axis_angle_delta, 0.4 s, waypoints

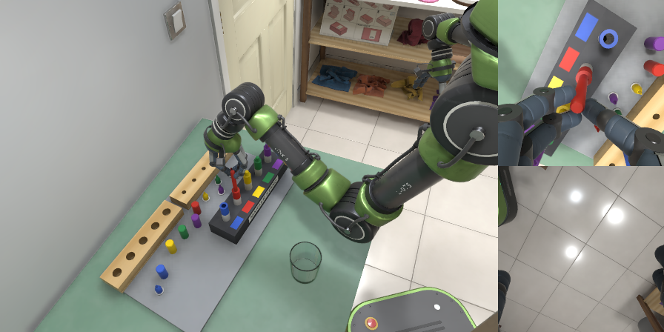R 660 -186 82, 0 0 -100, 100 0 0, 126, tips 0 -75 146, 12 74 147, -12 74 147. L 419 546 195, -5 -7 -100, 31 95 -9, 1, tips 0 9 146, 12 -13 147, -12 -6 146. Base. Camera -204 572 935, 64 -8 -76, -20 -98 -8

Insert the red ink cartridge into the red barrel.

right position: 0.0 0.0 0.0
left position: 0.1 0.0 -5.6; rotation: 0.39 -0.86 0.33 0.1; gripper: 0.0; thumb: 0.0 -0.1 0.0; index: 0.0 0.2 0.0; middle: 0.0 0.0 0.0
base: 0.0 0.0 0.0
